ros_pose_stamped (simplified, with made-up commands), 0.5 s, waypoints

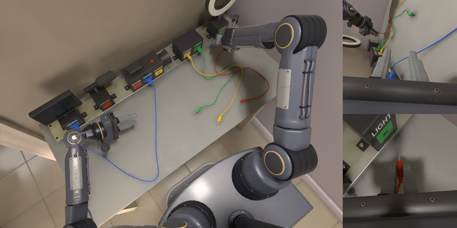R 590 -463 69, 40 -40 -83, -71 -70 0, 10. L 495 99 133, -12 -94 -32, -25 34 -91, 29. Base. Camera 155 119 954, 31 -17 -94, -57 -82 -4
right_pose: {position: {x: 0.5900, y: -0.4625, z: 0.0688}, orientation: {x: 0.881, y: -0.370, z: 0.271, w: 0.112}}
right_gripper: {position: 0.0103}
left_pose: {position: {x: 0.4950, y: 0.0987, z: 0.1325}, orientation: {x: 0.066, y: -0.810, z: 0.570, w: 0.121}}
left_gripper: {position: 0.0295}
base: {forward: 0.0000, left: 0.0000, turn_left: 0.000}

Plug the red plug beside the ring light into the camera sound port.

right_pose: {position: {x: 0.5644, y: -0.2661, z: 0.0736}, orientation: {x: 0.912, y: -0.289, z: 0.280, w: 0.087}}
right_gripper: {position: 0.0000}
left_pose: {position: {x: 0.4950, y: 0.1120, z: 0.1319}, orientation: {x: 0.066, y: -0.810, z: 0.569, w: 0.123}}
base: {forward: -0.0002, left: 0.0000, turn_left: 0.000}
